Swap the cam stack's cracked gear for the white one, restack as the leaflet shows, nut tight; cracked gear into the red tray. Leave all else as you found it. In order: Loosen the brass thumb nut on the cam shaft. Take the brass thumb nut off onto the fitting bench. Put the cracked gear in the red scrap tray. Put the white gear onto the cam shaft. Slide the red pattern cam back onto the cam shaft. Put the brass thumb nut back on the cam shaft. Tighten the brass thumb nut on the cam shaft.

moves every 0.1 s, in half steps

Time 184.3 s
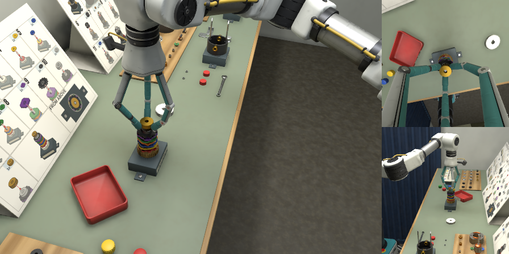C543 R481629391500600500586500551025t500482699i516509699m484509699e558577438

R502496498500508500500t500511496i487492495m516493494
R502496498500520500500t500504499i495497499m506497499
R502496498500544500500t500499500i501500500m499500500
R502496498502572500500t500499500i501501500m499500500
R502498498502600500500t500499500i501501500m498501500e502492500
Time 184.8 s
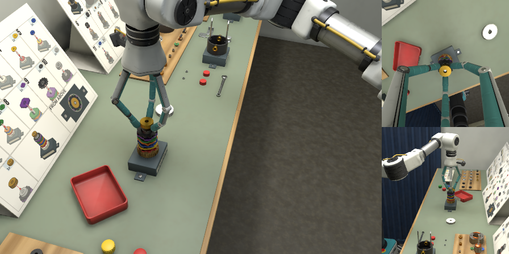C543 R482629391500600500597500526029t500479699i518510699m482510700e558577438

R502498498500620500500t500499500i502502500m498501500
R500498496500632500500t500498500e504486500
R500498498500638500500
R500498496500640500500m499500500e502484498
R502498496500640500500t500499500i501500500m499501500
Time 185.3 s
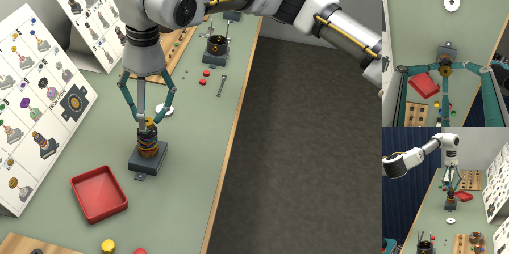C543 R481629391500600500578500437033t500477699i520511699m480511700e559574438

R502498496500640500500t500499500i501501500m499501500
R502498498500640500500e504488500
R502498498500640500500t500499500
R502496498500640500500e504480498
R502498496500640500500
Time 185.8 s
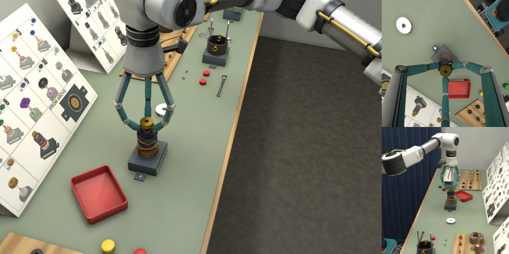C543 R481629391500600500500500400036t500476699i521512699m479512700e560571437

R502498498500640500500
R500498496500640500500e504484498
R500496498500640500500
R500496496500640500500
R502498496500640500500e504484498
